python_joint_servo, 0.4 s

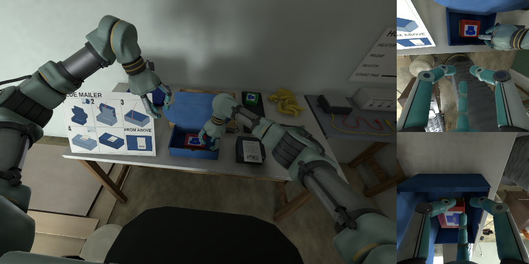R joints 65 4 -72 55 97 -98 -74, 588 10 75, -1 17 -99, -86 49 9, 32, tips 0 -24 147, 21 12 146, -21 12 147. L joints 80 41 -63 94 -130 123 -48, 528 192 310, 1 -26 -97, 52 -83 22, 32, tips 0 24 147, 21 -12 147, -21 -11 146. Torso joints 436. Base. Head 6 48. Camera 106 11 690, 66 7 -75, 11 -99 0
right.servo_j([1.135, 0.075, -1.249, 0.958, 1.696, -1.702, -1.290])
right.gripper.move(0.032)
right.move_thumb(0.000, -0.024, 0.147)
right.move_index(0.021, 0.012, 0.146)
right.move_middle(-0.021, 0.012, 0.147)
left.servo_j([1.403, 0.711, -1.101, 1.648, -2.262, 2.141, -0.839])
left.gripper.move(0.032)
left.move_thumb(0.000, 0.024, 0.147)
left.move_index(0.021, -0.012, 0.147)
left.move_middle(-0.021, -0.011, 0.146)
torso.move(0.436)
base.move(0.000, 0.000, 0.000)
head.move(0.109, 0.838)

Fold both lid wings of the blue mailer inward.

right.servo_j([1.085, 0.202, -1.254, 1.130, 1.684, -1.697, -1.251])
right.move_index(0.021, 0.012, 0.147)
left.move_middle(-0.021, -0.012, 0.147)
head.move(0.107, 0.838)
